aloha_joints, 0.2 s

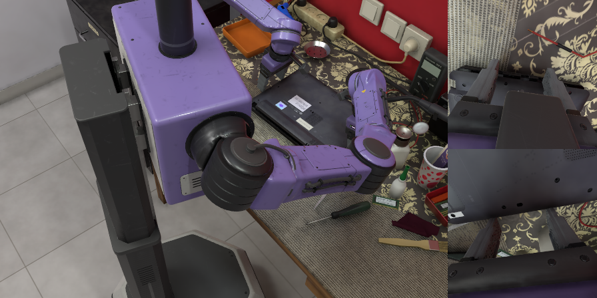R joints 68 4 87 62 33 100 -80, 537 -10 41, 7 -18 -98, 93 36 0, 70. L joints 71 65 78 110 40 90 -45, 408 325 41, -7 18 -98, 93 36 0, 70. Torso joints 785. Base. Camera -107 -685 1096, 21 59 -78, 94 -34 -1
[1.234, 1.141, 1.355, 1.918, 0.702, 1.578, -0.778, 0.75, 1.181, 0.072, 1.517, 1.076, 0.573, 1.742, -1.393, 0.74, 0.785, 0.000, 0.000, 0.000]

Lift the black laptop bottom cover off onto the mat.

[1.245, 1.213, 1.356, 1.999, 0.703, 1.576, -0.773, 0.75, 1.191, 0.088, 1.518, 1.174, 0.572, 1.777, -1.337, 0.74, 0.785, 0.000, 0.000, 0.000]
